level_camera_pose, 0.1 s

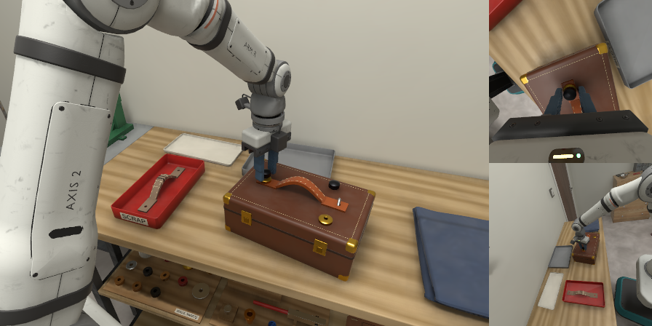R 45 416 585, 0 100 -1, 73 1 69, 32. Camera 1355, -1 56 83, 100 1 0
R511604396500600499573501569032

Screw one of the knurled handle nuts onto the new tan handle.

R511604396500600499529501596032
